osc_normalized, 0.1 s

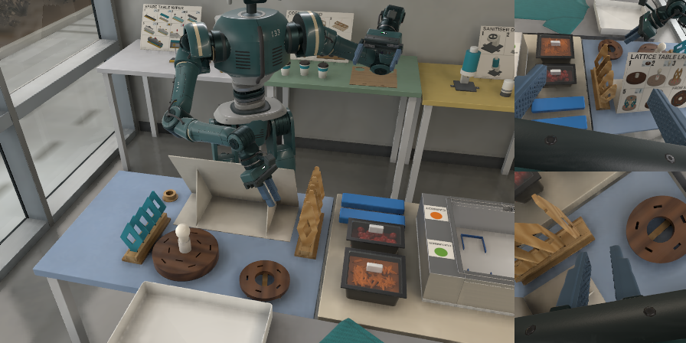R 632 -111 226, 38 34 -86, 64 -77 -3, 23. L 410 298 521, 61 -61 -51, -71 -70 0, 110. Base. Camera 1662 -443 1055, -80 22 -56, 28 96 -2

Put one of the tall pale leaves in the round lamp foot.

[0.023, 0.095, 0.027, 0.036, -0.030, 0.094, 0.59, 0.000, 0.000, 0.000, 0.000, 0.000, 0.000, -1.00, 0.000, 0.000, 0.000]
